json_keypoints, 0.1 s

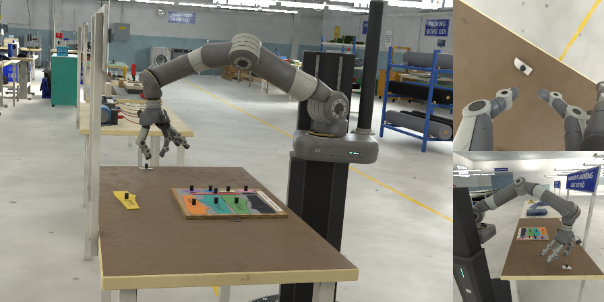R 36 -629 74, -4 7 -100, -68 73 8, 37, tips 0 -31 176, 30 125 157, 0 29 178, -30 125 157. Base. Camera 2287 -248 524, -98 -5 -19, -6 100 6
{"arm": {"points": [41.3, -636.6, 193.4, 55.3, -649.4, 71.5, 16.7, -607.7, 76.0], "thumb": [0.0, -31.1, 176.0], "index": [30.3, 124.6, 156.6], "middle": [0.0, 29.2, 177.8], "ring": [-30.3, 124.6, 156.9]}, "base": [0.0, 0.0, 0.000]}

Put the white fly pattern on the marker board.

{"arm": {"points": [22.6, -664.0, 183.2, 35.2, -679.8, 61.5, -0.1, -634.9, 65.5], "thumb": [0.0, -31.6, 175.9], "index": [30.3, 124.1, 156.8], "middle": [0.0, 29.3, 177.7], "ring": [-30.3, 124.5, 157.0]}}
